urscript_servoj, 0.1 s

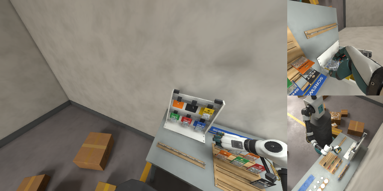R joints 23 31 77 -112 79 55, 543 -261 176, 67 0 -75, -20 96 -18, 41, tips 15 17 124, 21 69 125, 4 76 126, -12 72 122, -28 70 110. Torso joints 439. Base. Camera 71 33 751, 72 35 -60, 43 -90 0
servoj([0.3998, 0.5446, 1.3492, -1.9473, 1.3770, 0.9530])
rq_move(147)
set_thumb([0.015, 0.017, 0.124])
set_index([0.021, 0.069, 0.125])
set_middle([0.004, 0.076, 0.126])
set_ring([-0.012, 0.072, 0.122])
set_little([-0.028, 0.070, 0.110])
set_torso([0.439])
set_base([0.000, 0.000, 0.0000])

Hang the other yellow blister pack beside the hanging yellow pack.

servoj([0.5073, 0.4468, 1.3586, -2.0640, 1.4475, 1.0353])
rq_move(188)
set_thumb([0.014, 0.026, 0.122])
set_index([0.021, 0.069, 0.124])
set_middle([0.004, 0.070, 0.124])
set_ring([-0.013, 0.069, 0.121])
set_little([-0.028, 0.071, 0.110])
set_base([0.000, 0.000, -0.0001])
